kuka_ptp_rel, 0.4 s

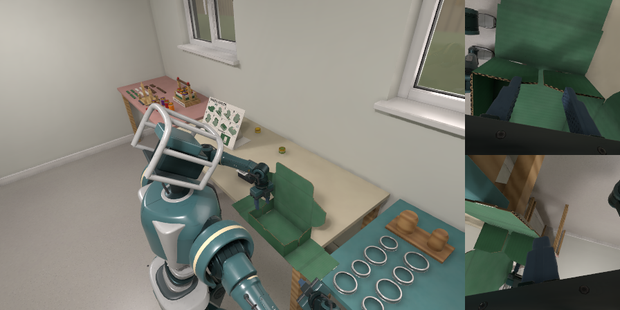R joints -8 78 -34 107 -35 33 -140, 338 -265 830, 31 79 -53, -88 2 -48, 0. L joints 73 33 -87 97 -105 85 -26, 459 120 886, 1 0 -100, 100 0 1, 56. Torso joints 425. Base. Camera -149 -639 1829, 43 71 -55, 82 -56 -8

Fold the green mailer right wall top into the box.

R: PTP_REL {A1 1.63, A2 -7.84, A3 -0.87, A4 -11.78, A5 -2.15, A6 6.57, A7 -4.80}
R: GRIP(0.2)
L: GRIP(57.2)
